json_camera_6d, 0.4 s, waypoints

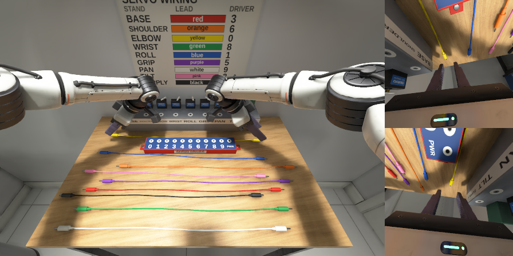R 254 14 605, 69 51 51, 0 -71 70, 50. L -311 1 619, -68 45 58, -13 71 -70, 32. Base. Head 0 46. Camera 1304, 0 -70 -72
{"right": {"position": [0.254, 0.014, 0.605], "rotation": [-0.722, 0.487, 0.491, 0.001, -0.710, 0.704], "gripper": 0.050}, "left": {"position": [-0.311, 0.001, 0.619], "rotation": [0.719, 0.550, 0.425, -0.129, 0.707, -0.696], "gripper": 0.032}, "base": [0.000, 0.000, 0.000], "head": [0.001, 0.798]}

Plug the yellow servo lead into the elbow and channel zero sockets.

{"right": {"position": [0.253, 0.021, 0.616], "rotation": [-0.708, 0.493, 0.506, 0.001, -0.715, 0.699], "gripper": 0.050}, "left": {"position": [-0.311, 0.007, 0.630], "rotation": [0.699, 0.565, 0.438, -0.141, 0.710, -0.690], "gripper": 0.032}, "base": [0.000, 0.000, 0.000], "head": [0.003, 0.794]}
